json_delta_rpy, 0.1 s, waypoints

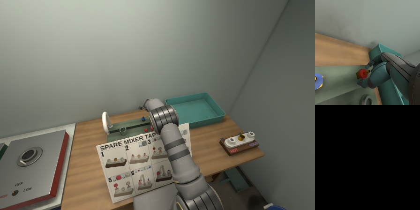R 639 -57 57, 1 0 -100, 68 -74 0, 23, tips 13 15 104, 13 64 105, 5 36 62. Base. Camera 19 134 758, 70 -22 -68, -30 -95 0

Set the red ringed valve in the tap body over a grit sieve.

{"arm": {"position": {"x": -0.1, "y": 0.6, "z": -0.4}, "rotation": {"roll": 0.1, "pitch": 0.4, "yaw": -0.5}, "grip": 0.28, "thumb": {"thumb_x": 0.0, "thumb_y": 1.4, "thumb_z": 0.0}, "index": {"index_x": 0.0, "index_y": -1.4, "index_z": 0.0}, "middle": {"middle_x": -0.4, "middle_y": 0.1, "middle_z": -1.8}}}
